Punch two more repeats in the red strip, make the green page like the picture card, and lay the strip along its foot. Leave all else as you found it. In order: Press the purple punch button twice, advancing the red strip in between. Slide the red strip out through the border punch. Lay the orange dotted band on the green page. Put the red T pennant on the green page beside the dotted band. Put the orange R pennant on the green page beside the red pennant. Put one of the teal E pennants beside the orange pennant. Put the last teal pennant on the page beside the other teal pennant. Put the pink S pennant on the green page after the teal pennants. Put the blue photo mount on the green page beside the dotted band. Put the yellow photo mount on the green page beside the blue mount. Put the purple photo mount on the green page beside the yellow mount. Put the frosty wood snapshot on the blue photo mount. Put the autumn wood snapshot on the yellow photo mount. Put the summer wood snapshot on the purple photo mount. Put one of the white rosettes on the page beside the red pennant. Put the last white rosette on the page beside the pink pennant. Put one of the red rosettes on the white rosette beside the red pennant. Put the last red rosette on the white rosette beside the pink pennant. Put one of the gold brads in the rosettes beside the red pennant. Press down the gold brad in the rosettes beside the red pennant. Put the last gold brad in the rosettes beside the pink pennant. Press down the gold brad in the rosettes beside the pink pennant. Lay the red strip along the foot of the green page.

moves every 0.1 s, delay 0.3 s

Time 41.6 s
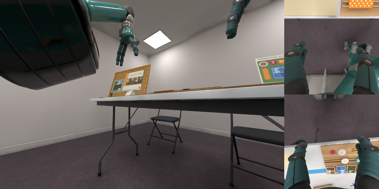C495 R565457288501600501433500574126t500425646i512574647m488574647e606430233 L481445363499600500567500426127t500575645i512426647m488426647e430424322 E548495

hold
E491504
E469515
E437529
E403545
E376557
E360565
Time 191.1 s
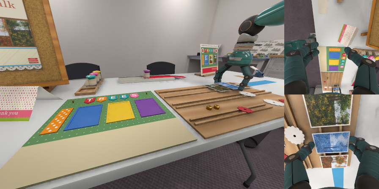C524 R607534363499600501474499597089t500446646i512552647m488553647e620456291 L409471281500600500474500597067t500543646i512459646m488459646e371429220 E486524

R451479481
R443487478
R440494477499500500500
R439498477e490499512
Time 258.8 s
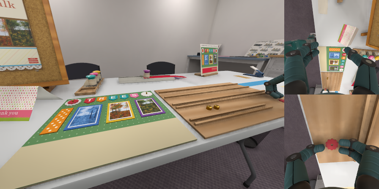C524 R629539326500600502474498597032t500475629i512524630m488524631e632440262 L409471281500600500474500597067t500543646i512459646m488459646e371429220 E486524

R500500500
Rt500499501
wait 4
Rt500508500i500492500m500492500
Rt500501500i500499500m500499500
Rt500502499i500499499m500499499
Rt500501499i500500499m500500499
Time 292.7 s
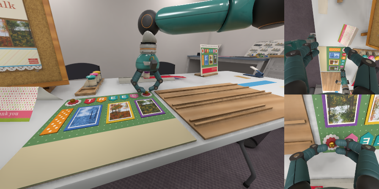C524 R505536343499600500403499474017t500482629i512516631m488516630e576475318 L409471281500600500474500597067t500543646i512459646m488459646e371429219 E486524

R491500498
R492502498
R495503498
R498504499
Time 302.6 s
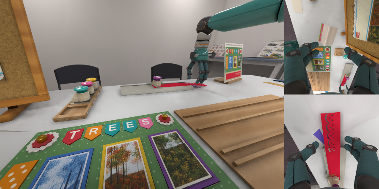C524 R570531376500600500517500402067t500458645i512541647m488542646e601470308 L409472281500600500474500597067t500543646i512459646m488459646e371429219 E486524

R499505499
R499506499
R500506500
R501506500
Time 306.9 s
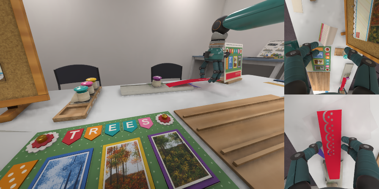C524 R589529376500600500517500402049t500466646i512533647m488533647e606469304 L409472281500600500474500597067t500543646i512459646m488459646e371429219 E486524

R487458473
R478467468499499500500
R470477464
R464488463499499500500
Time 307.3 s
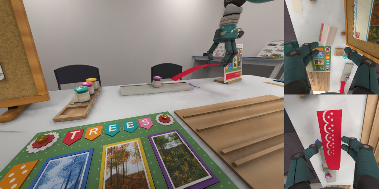C524 R588508368500600501518501402049t500466646i512533647m488533647e613459299 L409472281500600500474500597067t500543646i512459646m488459646e371429219 E486524

R461495463499499501500
R459500463499499501500e502494496
R458502463499499501500
R458503464499499500500
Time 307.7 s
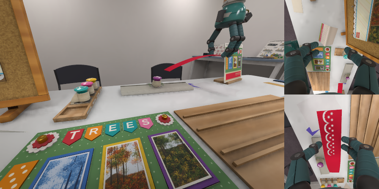C524 R575499353501600501520501402049t500466646i512533647m488533647e618453293 L409472281500600500474500597067t500543646i512459646m488459646e371429219 E486524

R458504465499499500500
R459503465499499501500
R459503465499499501500
R459503464
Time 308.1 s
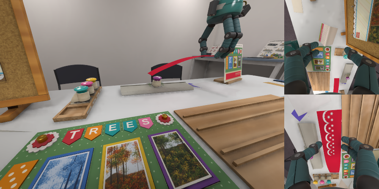C524 R557500337501600501521500402049t500466646i512533647m488533647e618452293 L409472281500600500474500597067t500543646i512459646m488459646e371429219 E486524

R459503465500499500500e477503521
R460502465500498500500
R460503465
R460503465
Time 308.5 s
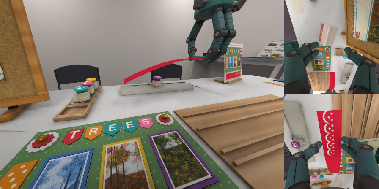C524 R540501321500600500522500403049t500466646i512533647m488533647e612455299 L409472281500600500474500597067t500543646i512459646m488459646e371429219 E486524

R460503465499499500500
R460503465e454501522
R462503467
R469502473500499501500
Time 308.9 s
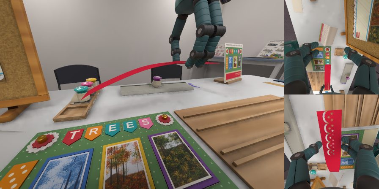C524 R522502306501600501524501403049t500466646i512533647m488533647e598457310 L409472281500600500474500597067t500543646i512459646m488459646e371429219 E486524

R477502480
R485501487
R490500492
R493500494
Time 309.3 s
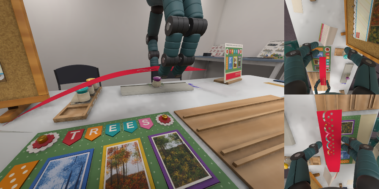C524 R507504293500600501526501403049t500466646i512533647m488533647e578457318 L409472281500600500474500597067t500543646i512459646m488459646e372429219 E486524

R495500496
hold
hold
R500500500
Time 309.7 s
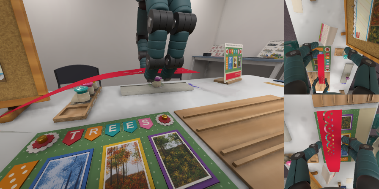C524 R503504289500600500526500403049t500466646i512533647m488533647e571458319 L409472281500600500474500597067t500543646i512459646m488459646e371429219 E486524

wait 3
B496500500
B485500500
B470499500
B457499500
B447498500
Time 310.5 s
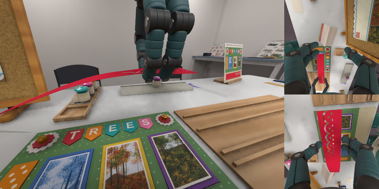C524 R503504289500600500526500403049t500466646i512533647m488533647e570458319 L409472281500600500474500597067t500543646i512459646m488459646e372429219 E486524

B443498500
B444499500
B449499499
B459499499
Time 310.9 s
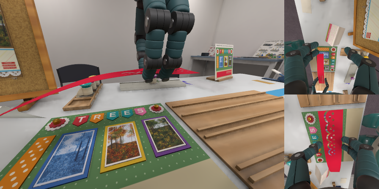C524 R503504289500600500526500403049t500466646i512533647m488533647e570458319 L409472281500600500474500597067t500543646i512459646m488459646e371429219 E486524

B473499500
B488500500
hold
hold
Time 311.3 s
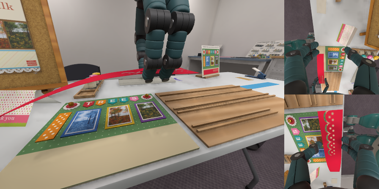C524 R503504289500600501526501403049t500466646i512533647m488533647e570458320 L409472281500600500474500597067t500543646i512459646m488459646e371429220 E486524

hold
hold
hold
hold
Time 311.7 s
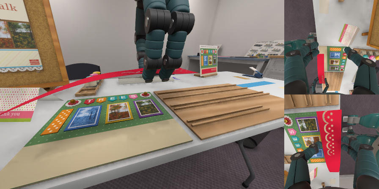C524 R503504289500600500526500403049t500466646i512533647m488533647e570458319 L409472281500600500474500597067t500543646i512459646m488459646e372429219 E486524

hold
hold
hold
hold
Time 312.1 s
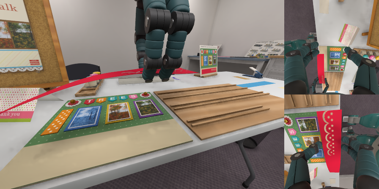C524 R503504289500600500526500403049t500466646i512533647m488533647e570458319 L409472281500600500474500597067t500543646i512459646m488459646e371429219 E486524

R500504500
R500510500
R500518501
R500526501
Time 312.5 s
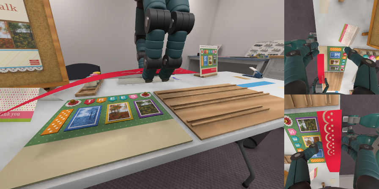C524 R503504289500600500526500403049t500466646i512533647m488533647e570458319 L409472281500600500474500597067t500543646i512459646m488459646e371429219 E486524

R500532501
R500534501
R500534500
R500533500
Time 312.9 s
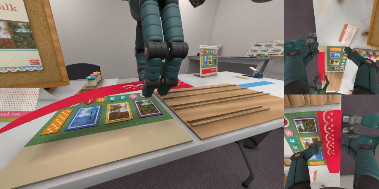C524 R503511289500600500525500403049t500466646i512533647m488533647e570463320 L409472281500600500474500597067t500543646i512459646m488459646e371429219 E486524

R500530500
R500526500
R501521500
R500516500
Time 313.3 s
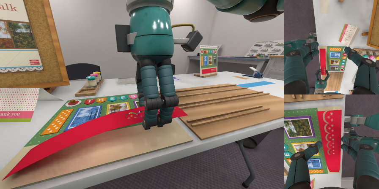C524 R503526289500600500526500403049t500466646i512533647m488533647e571472319 L409472281500600500474500597067t500543646i512459646m488459646e371429219 E486524

R500510500
R500506500
R500503500
hold
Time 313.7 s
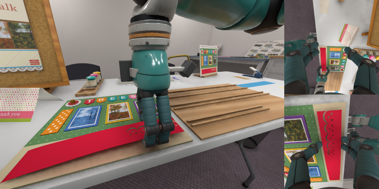C524 R503536290500600500526500403049t500466646i512533647m488533647e572478318 L409472281500600500474500597067t500543646i512459646m488459646e371429219 E486524

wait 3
Rt500499500i500502500m500502500
Rt500496500i500504500m500504500
Rt500495500i500505500m500505500
hold
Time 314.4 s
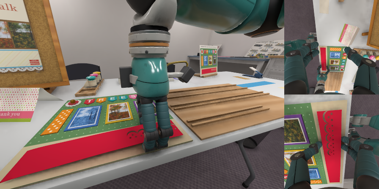C524 R503537290500600500526500403049t500466646i512533647m488533647e572479318 L409472281500600500474500597067t500543646i512459646m488459646e371429219 E486524

hold
hold
hold
hold
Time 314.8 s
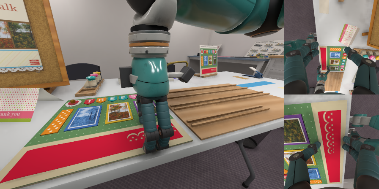C524 R503537290500600500526500403058t500462646i512537647m488537647e572479318 L409472281500600500474500597067t500543646i512459646m488459646e371429219 E486524

hold
R500493500
R500483500
R501469501
R501458501
R503452501
R505450501e504466501
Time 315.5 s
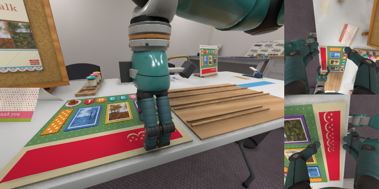C524 R503534290500600501526501403059t500461646i512538647m488538647e572477318 L409472281500600500474500597067t500543646i512459646m488459646e371429219 E486524

R506450502e505464499
R506451502
R506457502
R505465502
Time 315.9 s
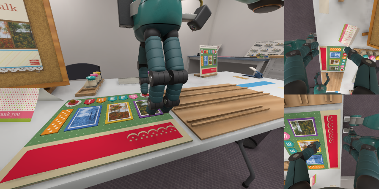C524 R504514290500600501526501403059t500461646i512538647m488538647e572464319 L409472281500600500474500597067t500543646i512459646m488459646e371429219 E486524

R504476502
R502485501
R501490500
R501493500
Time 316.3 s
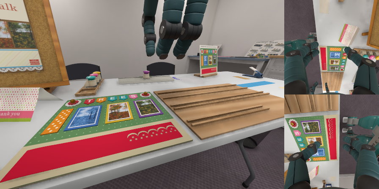C524 R507495291499600501526501403059t500461646i512538647m488538647e575452318 L409472281500600500474500597067t500543646i512459646m488459646e371429219 E486524

R500496500
R500499500
hold
hold
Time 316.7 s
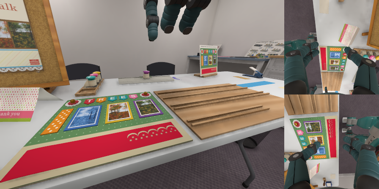C524 R507490291500600500526500403059t500461646i512538647m488538647e575450317 L409472281500600500474500597067t500543646i512459646m488459646e371429219 E486524

hold
hold
hold
hold
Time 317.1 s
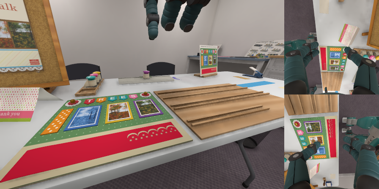C524 R507490291500600500526500403059t500461646i512538647m488538647e575449317 L409472281500600500474500597067t500543646i512459646m488459646e371429219 E486524

hold
hold
hold
hold
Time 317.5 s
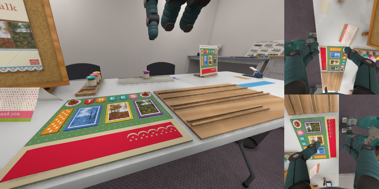C524 R507490291500600500526500403059t500461646i512538647m488538647e575449317 L409472281500600500474500597067t500543646i512459646m488459646e371429219 E486524

done
